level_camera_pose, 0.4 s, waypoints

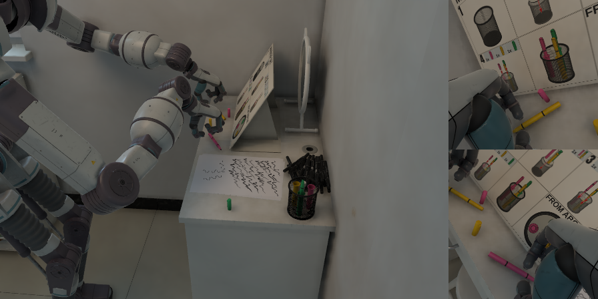R -78 818 1266, 0 100 0, 92 0 38, 10, tips 24 37 133, 26 80 135, 9 54 93. L -74 813 1513, 1 100 0, -92 1 -39, 10, tips 24 -37 133, 26 -80 135, 9 -54 92. Base. Camera 864, -1 57 82, 100 2 0
R480704567500600500592500538010t500500500i500500500m500500500 L481703628501600500408501461010t500500500i500500500m500500500 B500500500

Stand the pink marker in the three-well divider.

R489713564500600500592500540010 Lt500501500i500501500
